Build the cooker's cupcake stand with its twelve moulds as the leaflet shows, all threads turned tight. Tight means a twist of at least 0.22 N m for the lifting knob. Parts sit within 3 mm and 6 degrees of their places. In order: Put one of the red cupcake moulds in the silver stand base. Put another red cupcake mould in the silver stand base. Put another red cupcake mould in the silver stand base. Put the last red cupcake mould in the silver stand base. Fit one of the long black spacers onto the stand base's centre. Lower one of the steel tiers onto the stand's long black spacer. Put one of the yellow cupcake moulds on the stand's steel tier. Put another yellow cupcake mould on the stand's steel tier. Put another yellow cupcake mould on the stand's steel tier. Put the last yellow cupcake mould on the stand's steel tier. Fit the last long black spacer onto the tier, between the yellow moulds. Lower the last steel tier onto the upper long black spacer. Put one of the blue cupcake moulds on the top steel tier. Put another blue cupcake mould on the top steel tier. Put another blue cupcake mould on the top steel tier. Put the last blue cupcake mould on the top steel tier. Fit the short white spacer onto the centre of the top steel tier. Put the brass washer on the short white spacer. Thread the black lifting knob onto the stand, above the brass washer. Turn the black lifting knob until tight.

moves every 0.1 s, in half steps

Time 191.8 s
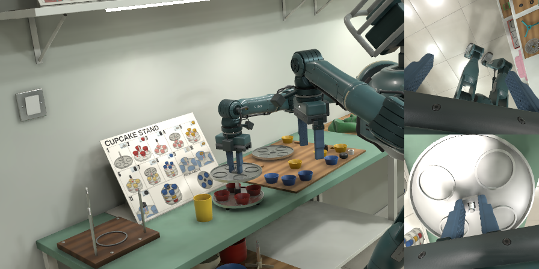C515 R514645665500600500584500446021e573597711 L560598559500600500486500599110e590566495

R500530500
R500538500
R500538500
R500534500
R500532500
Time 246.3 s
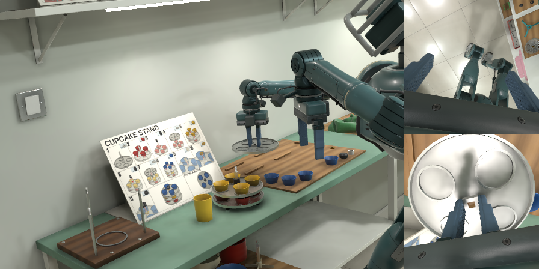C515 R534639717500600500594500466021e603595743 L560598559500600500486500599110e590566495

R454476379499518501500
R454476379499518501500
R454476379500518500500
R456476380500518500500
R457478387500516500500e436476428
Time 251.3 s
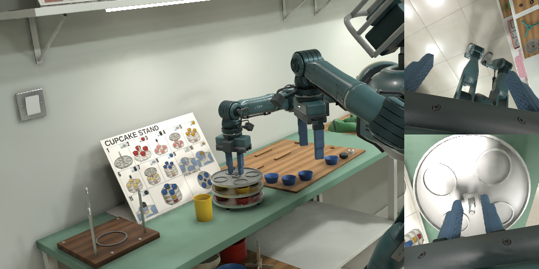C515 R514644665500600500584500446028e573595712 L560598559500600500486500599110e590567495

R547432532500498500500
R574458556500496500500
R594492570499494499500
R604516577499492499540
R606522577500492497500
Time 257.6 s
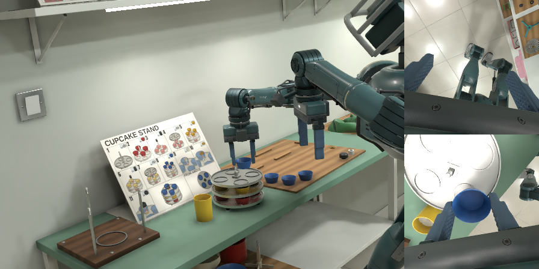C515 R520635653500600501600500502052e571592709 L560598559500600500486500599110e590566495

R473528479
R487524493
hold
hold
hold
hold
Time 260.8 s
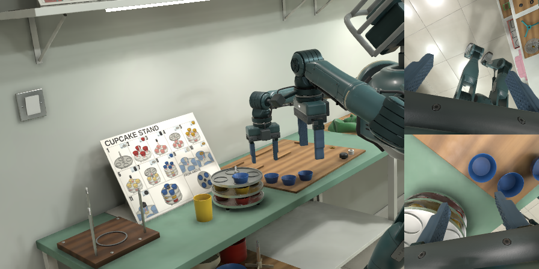C515 R542647692499600500598501518068e600597740 L560598559500600500486500599110e590566495

R530546547500496497500
R517542528
R507532513
hold
hold
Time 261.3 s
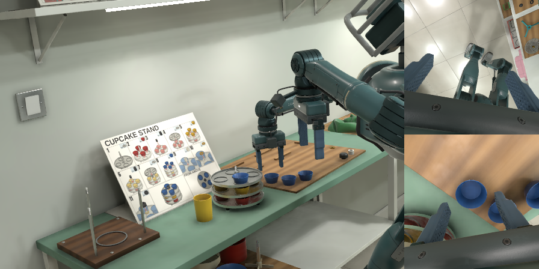C515 R546656699501600500598499519068e607599744 L560598559500600500486500599110e590566495

R500500500
R500500500
R500510500
R500524500
R499536499501500501500
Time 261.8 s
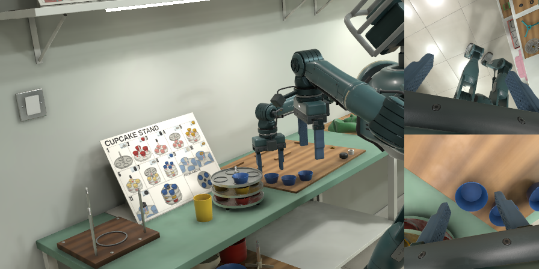C515 R546659699501600500598499519068e607600743 L560598559500600500486500599110e590566495

R499536499
R500530500
R500522500
R500514500
hold
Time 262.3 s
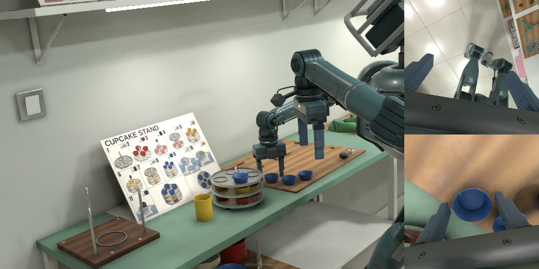C515 R546666699500600500598500519068e606602743 L560598559500600500486500599110e590566495

hold
hold
R500500500500500500480
hold
hold
hold
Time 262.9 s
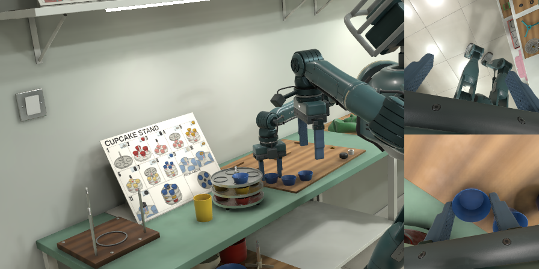C515 R546666699500600500598500519053e606602743 L560598559500600500486500599110e590566495

hold
R500500500500500500492
R500482500
R500452500
R486424492500504500504
R463412478500508500500
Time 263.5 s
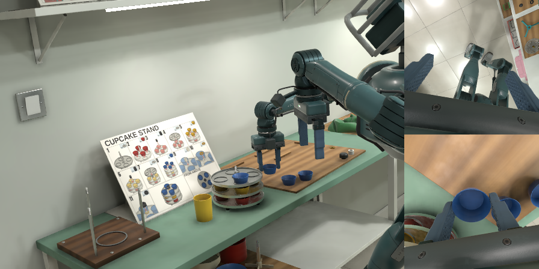C515 R544654698500600500598500517053e606599743 L560598559500600500486500599110e590566495

R435418464500512500500
R415432452500514500500e416476448
R409444447500514500500
R411452448500512500500
R419462454499510501500
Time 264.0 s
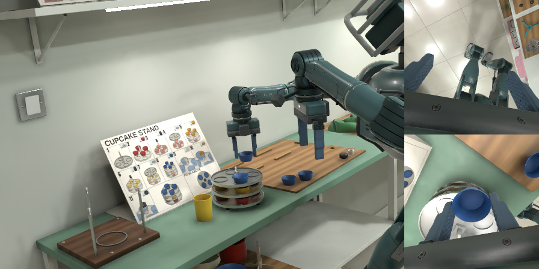C515 R522638685501600500600499506053e585594729 L560598559500600500486500599110e590566495

R431472459500508503500
R445492468501506501500
R463514480
R480522492
hold
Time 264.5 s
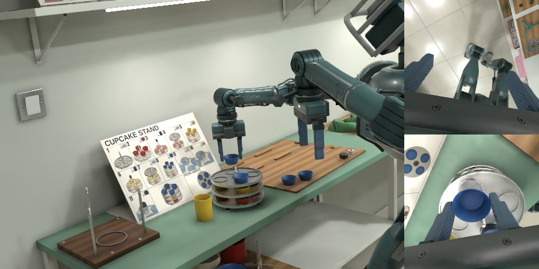C515 R511638679500600500600499502053e575592717 L560598559500600500486500599110e590566495

R499502499
hold
hold
R500514500
R500528500
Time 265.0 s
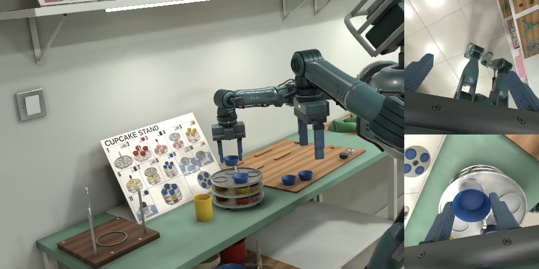C515 R511640679500600500600500502053e575593717 L560598559500600500486500599110e590566495

R500534500
R500528500
R500522500
R500516500
hold
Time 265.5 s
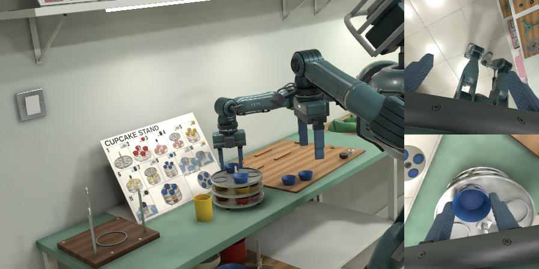C515 R511646679500600500600500502053e576596717 L560598559500600500486500599110e590566495

hold
hold
R500500500500500500510
hold
hold
hold
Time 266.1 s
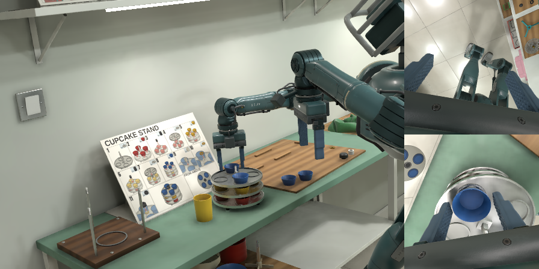C515 R511646679500600500600500502063e576596717 L560598559500600500486500599110e590566495

R500482500
R500450500
R520430506500504500500
R555432515500510500500
R585460528500514500500
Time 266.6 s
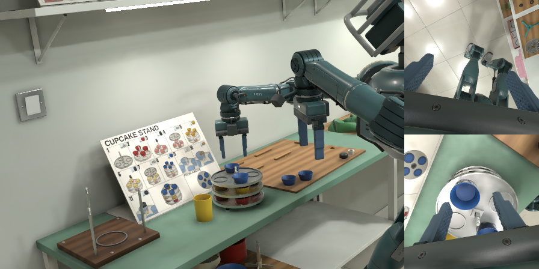C515 R516634680500600500600500499063e578591721 L560598559500600500486500599110e590566495

R605500533500518500500
R612530535500522500505
R615540535499522499500
R618542535499522499500
R618542535499522499500
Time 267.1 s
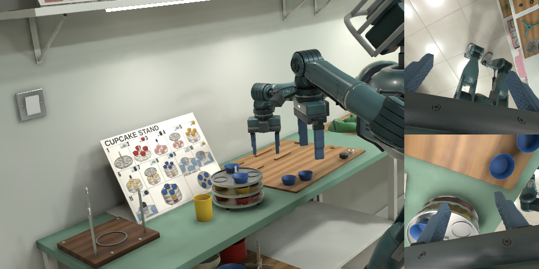C515 R545639689499600500598501480068e600595740 L560598559500600500486500599110e590566495

R613540533500520497500
R608540531500520497500
R593540528499516499500
R578542524499510499500
R555542515499506499500
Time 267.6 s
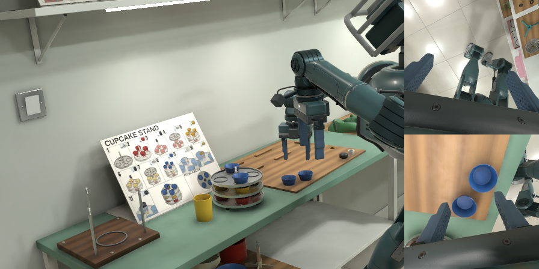C515 R572650697499600500594501466068e625594751 L560598559500600500486500599110e590566495

R531542508
R516532504
hold
hold
hold
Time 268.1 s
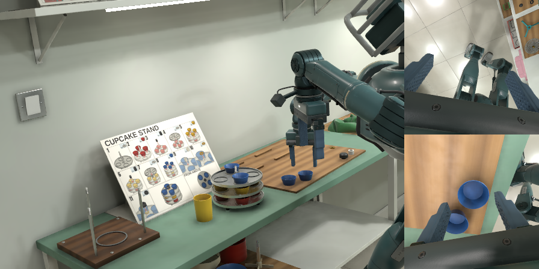C515 R576656698500600499593500464068e630594751 L560598559500600500486500599110e590566495

R500516500503500500500
R501534499
R503538497
R501532499
R501526499
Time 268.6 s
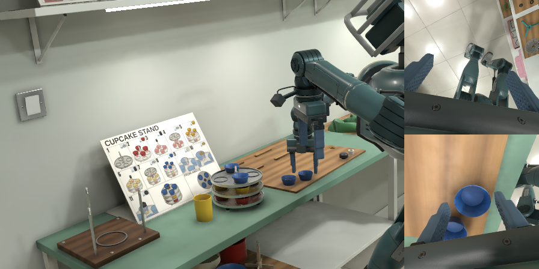C515 R577663698500600500593500464068e628596751 L560598559500600500486500599110e590566495

R500518497
R500508500
hold
R500500500
hold
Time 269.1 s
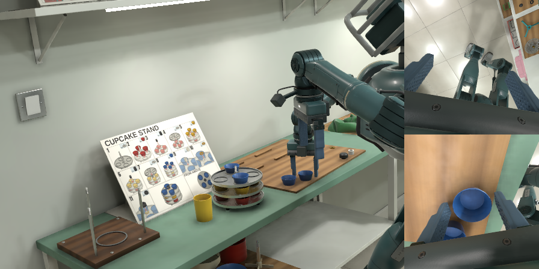C515 R577666698500600500593500464068e628597751 L560598559500600500486500599110e590566495

R500500500500500500480
hold
hold
hold
R500494500
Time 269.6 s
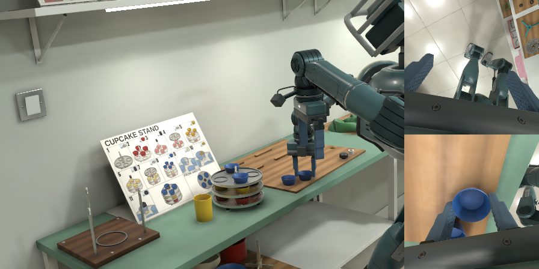C515 R577665698500600500593500464051e628597751 L560598559500600500486500599110e590566495

R500466500
R493434496500502500496
R463418483500512500500e460486495
R431420468500520500500
R405436457500528500500
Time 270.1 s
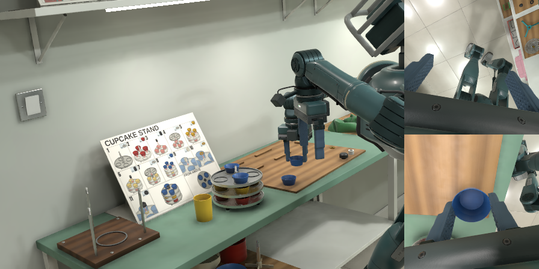C515 R567648693500600500589500455051e620595749 L560598559500600500486500599110e590566495

R392454450500534500500
R387462447500536500500
R384462447501536501500
R384462447501536501500
R384462447500536503500
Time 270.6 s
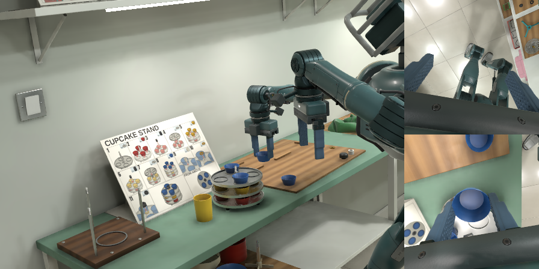C515 R536637679501600500569499428051e590596733 L560598559500600500486500599110e590566495

R384464447500536503500
R385464448500536503500
R389466450500534503500
R395474452500532503500
R414504462501524504500
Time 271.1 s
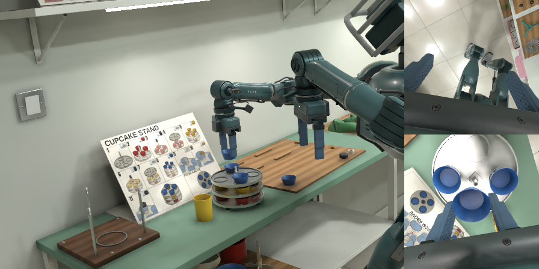C515 R507629665501600500544499410051e570589708 L560598559500600500486500599110e590566495

R435532472501514504500
R460546486
R482546496
R494530503
R500512503500500500500
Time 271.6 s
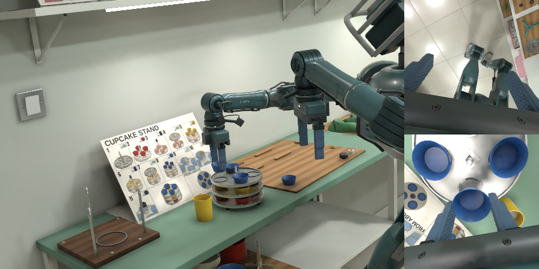C515 R500638662500600500541500409051e566591698 L560598559500600500486500599110e590566495

hold
hold
R499514501
R499528501
R501534501
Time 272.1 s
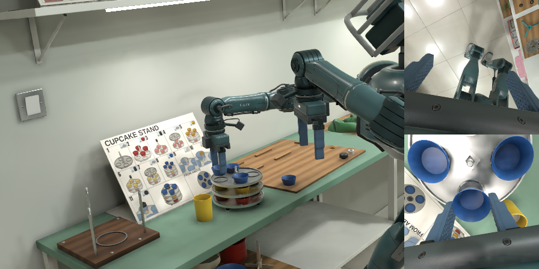C515 R500641662500600500540500409051e566593698 L560598559500600500486500599110e590566495

R501528501
R500522500
R500516500
R500508500
R500502500
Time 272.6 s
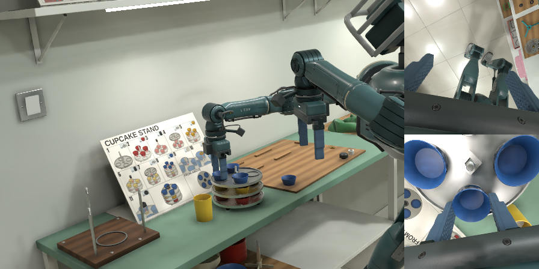C515 R501646662500600500540500409051e567595698 L560598559500600500486500599110e590566495

hold
hold
R500500500500500500513
hold
hold
hold
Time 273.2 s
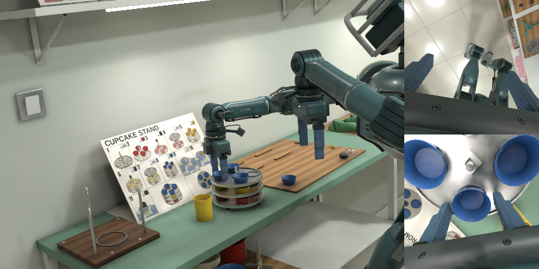C515 R501646662500600500541500409064e567595698 L560598559500600500486500599110e590566495

R500484500
R500454500
R521442510
R557460525
R586488541500502500500
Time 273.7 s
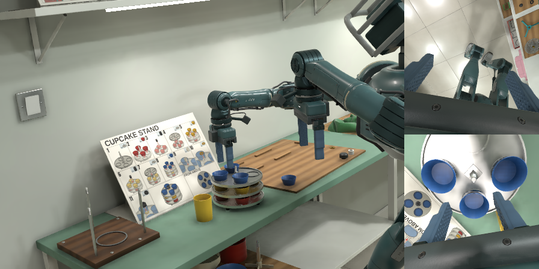C515 R508637666499600500540500409064e569592705 L560598559500600500486500599110e590566495

R601512546
R605526548501504499504
R608530548
R608530548500502497500
R608530548499502499500
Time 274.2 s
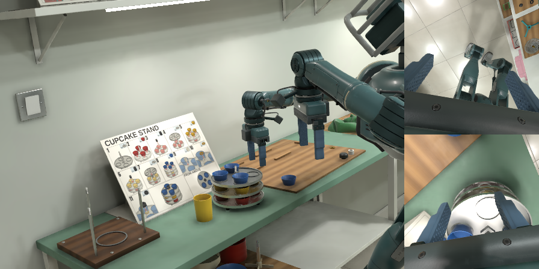C515 R536643678499600501538501408068e586598729 L560598559500600500486500599110e590566495

R603530546499504499500
R596528542
R584530535500502497500
R569534529
R548538522
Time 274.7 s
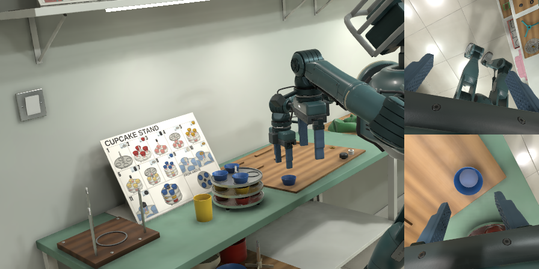C515 R558651688500600500536500407068e607600744 L560598559500600500486500599110e590566495

R528538514
R514528506
R504514501
hold
R500500500
hold
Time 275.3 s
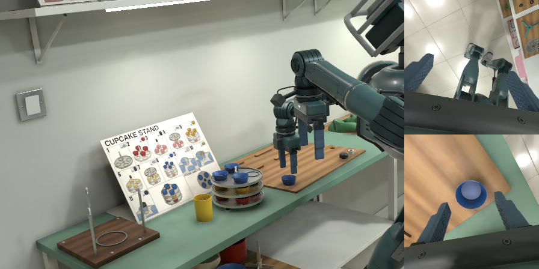C515 R561656689500600500536500407068e611601745 L560598559500600500486500599110e590566495

R500508500
R499524501
R499536501
R497536500
R499530501
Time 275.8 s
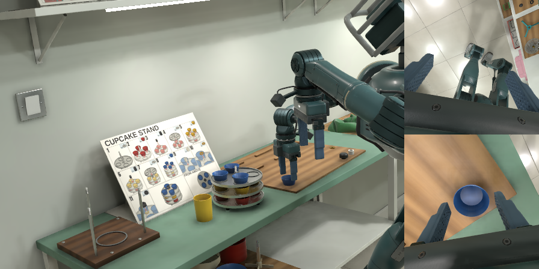C515 R561663689500600500536500407068e611603745 L560598559500600500486500599110e590566495

R499524501e500500500
R500516500
hold
hold
hold
R500500500499502499480
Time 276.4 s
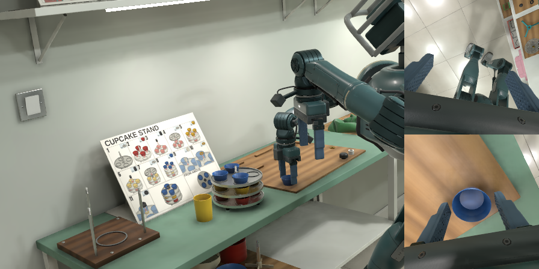C515 R561666689500600500536500407068e611603745 L560598559500600500486500599110e590566495

hold
R500500500500500500500
hold
hold
hold
R500482500500500500493
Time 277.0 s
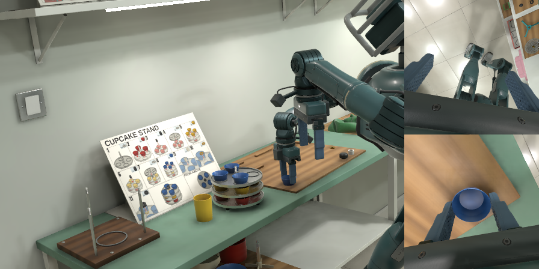C515 R561666689500600500536500407053e611603745 L560598559500600500486500599110e590566495

R500452500
R486426492500506500504
R466414478500516500500
R440418461500524500500
R421432449500528500500
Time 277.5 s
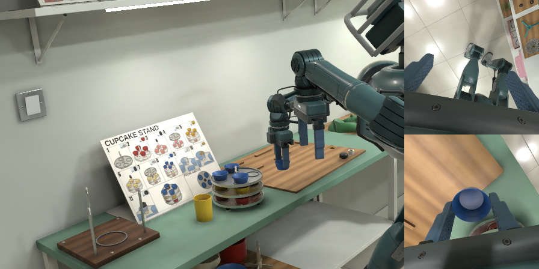C515 R554647685500600500526500403052e603599741 L560598559500600500486500599110e590566495

R413444445500528500500
R416452445500526500500
R423462449501522501500
R433474456501516501500
R448492468500510503500
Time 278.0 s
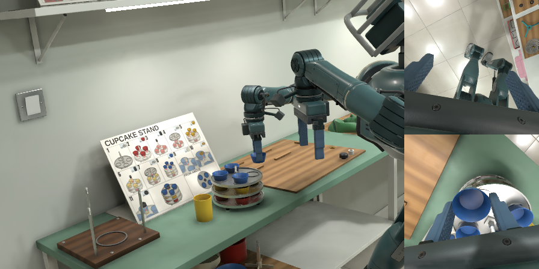C515 R532636671501600500504500400052e582596725 L560598559500600500486500599110e590566495

R465512479
R483520489
R494514497500500500500
hold
R500500500
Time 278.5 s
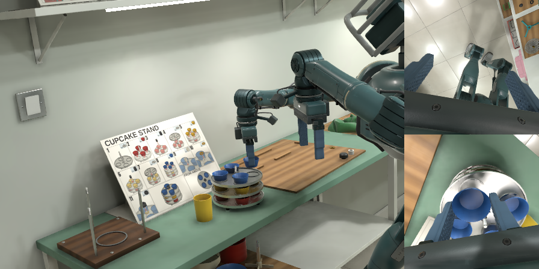C515 R527638668500600500502500400052e579597721 L560598559500600500486500599110e590566495

hold
R501506499
R500520497
R499530499
R499528499
R500522500
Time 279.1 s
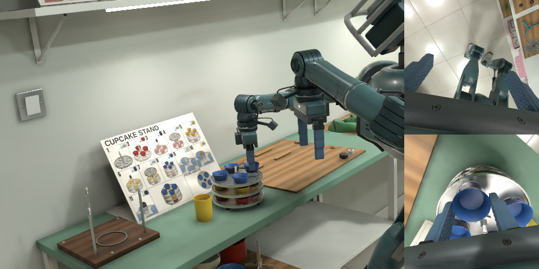C515 R527643668500600500502500400052e579599721 L560598559500600500486500599110e590566495

R500518500
R500512500
hold
hold
hold
R500500500500500500511
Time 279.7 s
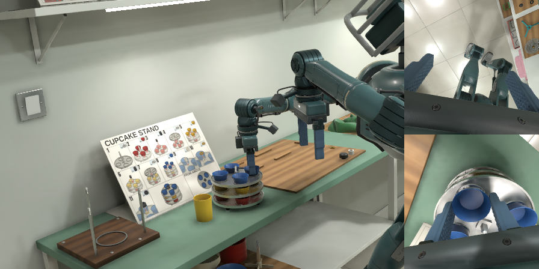C515 R527646668500600500502500400052e580600721 L560598559500600500486500599110e590566495

hold
hold
hold
R501480501
R503444503
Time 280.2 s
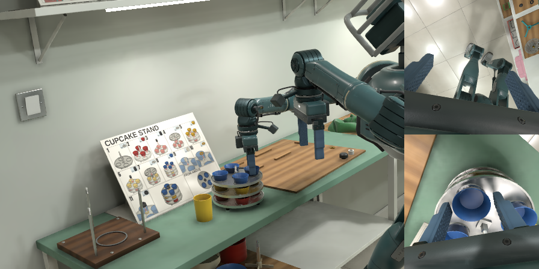C515 R527645668500600500502500400063e580600721 L560598559500600500486500599110e590566495

R524434521500498500500
R561458552500494500500
R589488577500488500500
R601506586499484499500
R602514587500480497473
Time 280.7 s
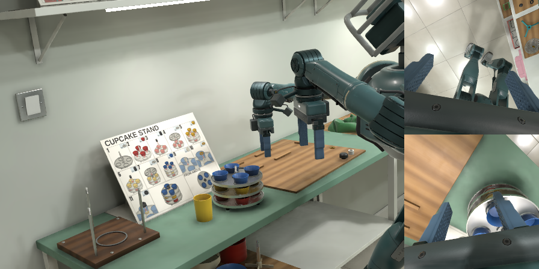C515 R544636682499600500510500400063e594596737 L560598559500600500486500599110e590566495

R602518587500480497500
R602518587501480499500
R604518586499480499500
R604516586499480499500
R604516586499480499500
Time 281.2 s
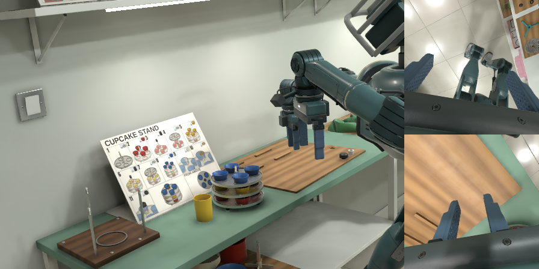C515 R571640706500600499528500404036e631591752 L560598559500600500486500599110e590566495

R602516584500480497500
R601514586501480499500e650444482
R601514586500482500500e648444464
R602516584497482500500
R604516586499480499500
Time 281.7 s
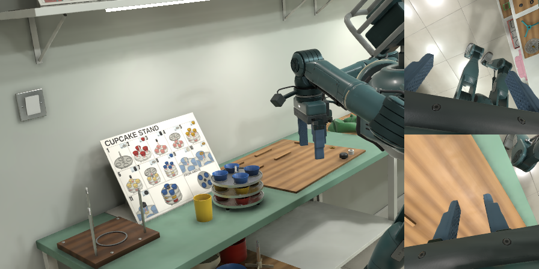C515 R599644729500600499545499411036e671575745 L560598559500600500486500599110e590566495

R602514587500480500500
R599514584500480500500
R597516582500482500500e565482443
R587518575501486499500e551494454
R571522562501492499500
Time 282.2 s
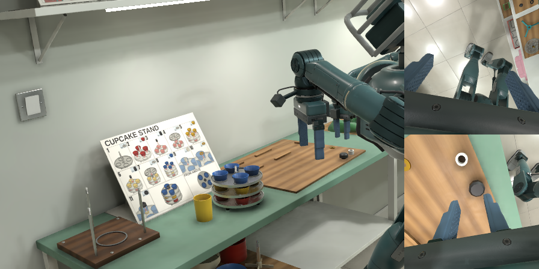C515 R625649751500600500559500419036e692568730 L560598559500600500486500599110e590566495

R551530545500496500500
R531536528500498500500
R517530514
hold
R500504500
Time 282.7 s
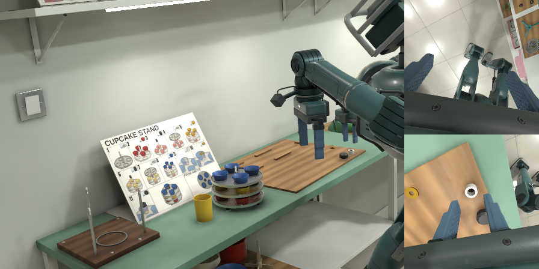C515 R633656758500600500560500420036e694568728 L560598559500600500486500599110e590566495

hold
R500500500
R501510501
R501528501
R501540501
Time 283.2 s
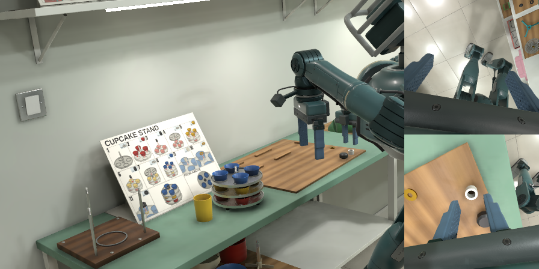C515 R633658758500600500560500420036e693569729 L560598559500600500486500599110e590566495

R501542501e489516514
R501534501
R500524500
R500516500
hold
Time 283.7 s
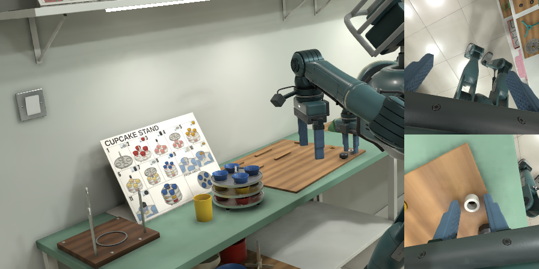C515 R634667759500600500560500420036e691571732 L560598559500600500486500599110e590566495

hold
hold
R500500500500500500479
hold
R500500500
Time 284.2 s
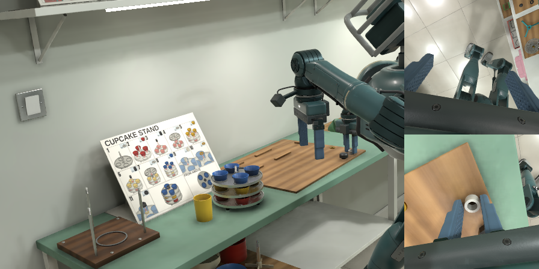C515 R634667759500600500560500420022e691571732 L560598559500600500486500599110e590566495

hold
hold
hold
R500480500500500500490
R499446499
R482426485e515486482
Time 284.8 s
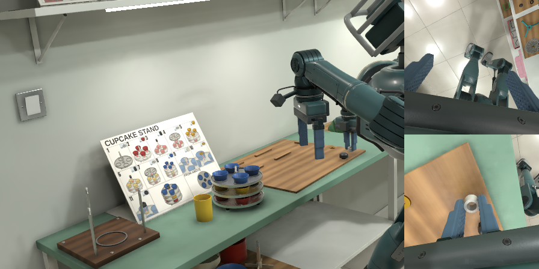C515 R633662759500600500560500420021e692569730 L560598559500600500486500599110e590566495

R450426459500498500500e500490497
R422442440500494500500e476502521
R403466427499490499500
R398480421499490499500
R396484420500490500500
